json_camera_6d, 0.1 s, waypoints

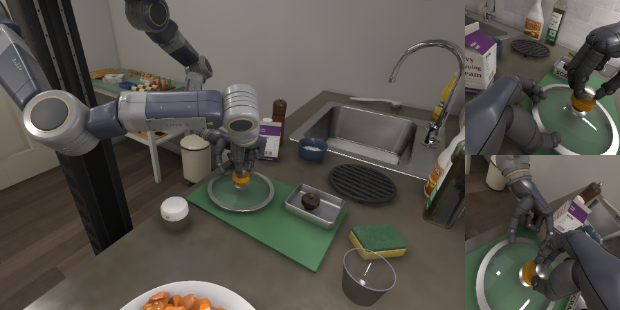R 23 37 669, -2 86 51, 25 -49 83, 19, tips 15 30 124, 24 64 126, 7 65 125, -10 41 62, -21 40 56. L 7 39 758, 15 92 -36, -99 13 -8, 60, tips 19 -11 125, 24 -85 126, 9 -86 124, -9 -40 65, -21 -39 59. Base. Camera 461, 2 -86 -52
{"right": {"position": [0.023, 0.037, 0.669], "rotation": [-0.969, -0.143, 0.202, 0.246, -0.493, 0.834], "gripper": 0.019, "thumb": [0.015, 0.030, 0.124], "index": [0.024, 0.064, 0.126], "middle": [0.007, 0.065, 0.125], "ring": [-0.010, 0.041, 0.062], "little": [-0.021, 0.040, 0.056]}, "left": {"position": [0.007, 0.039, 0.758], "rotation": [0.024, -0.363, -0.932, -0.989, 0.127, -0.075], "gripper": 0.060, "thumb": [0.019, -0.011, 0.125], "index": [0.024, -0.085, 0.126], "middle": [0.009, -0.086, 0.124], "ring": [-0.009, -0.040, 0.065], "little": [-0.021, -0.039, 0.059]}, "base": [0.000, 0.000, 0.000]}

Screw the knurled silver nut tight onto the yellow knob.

{"right": {"position": [0.022, 0.038, 0.669], "rotation": [-0.653, -0.403, 0.641, 0.757, -0.321, 0.570], "gripper": 0.004, "thumb": [0.016, 0.044, 0.120], "index": [0.023, 0.057, 0.123], "middle": [0.006, 0.056, 0.122], "ring": [-0.010, 0.041, 0.060], "little": [-0.021, 0.041, 0.053]}, "left": {"position": [0.007, 0.044, 0.761], "rotation": [0.035, -0.352, -0.935, -0.989, 0.120, -0.082], "gripper": 0.062, "thumb": [0.015, -0.010, 0.125], "index": [0.024, -0.086, 0.126], "middle": [0.006, -0.086, 0.125], "ring": [-0.009, -0.040, 0.064], "little": [-0.021, -0.039, 0.059]}, "base": [0.000, 0.000, 0.000]}
